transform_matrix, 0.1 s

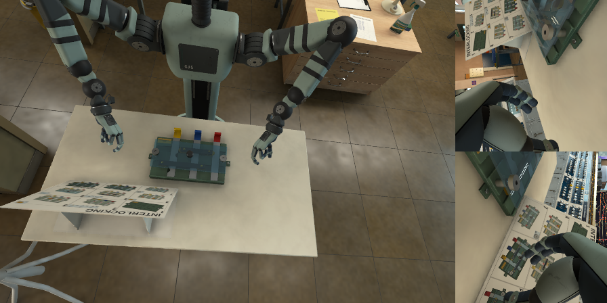R 445 -293 131, 55 -30 -78, 49 87 0, 50, tips 13 8 104, 20 70 105, 6 71 105, -9 34 55. L 439 291 128, 54 30 -78, -51 86 -2, 50, tips 13 -8 104, 20 -71 106, 5 -71 105, -8 -34 55. Base. Camera 786 62 923, -41 10 -91, -5 99 13
right matrix: -0.679 0.487 0.549 0.445 0.380 0.873 -0.305 -0.293 -0.628 0.002 -0.778 0.131; gripper: 0.050; thumb: 0.013 0.008 0.104; index: 0.020 0.070 0.105; middle: 0.006 0.071 0.105; ring: -0.009 0.034 0.055
left matrix: -0.671 -0.507 0.541 0.439 -0.406 0.862 0.304 0.291 -0.621 -0.016 -0.784 0.128; gripper: 0.050; thumb: 0.013 -0.008 0.104; index: 0.020 -0.071 0.106; middle: 0.005 -0.071 0.105; ring: -0.008 -0.034 0.055
base: 0.000 0.000 0.000

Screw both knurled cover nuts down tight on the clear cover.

right matrix: -0.676 0.460 0.576 0.436 0.348 0.888 -0.301 -0.300 -0.650 -0.003 -0.760 0.130; index: 0.020 0.071 0.105
left matrix: -0.674 -0.477 0.564 0.431 -0.370 0.879 0.301 0.298 -0.639 -0.006 -0.769 0.127; middle: 0.006 -0.070 0.105
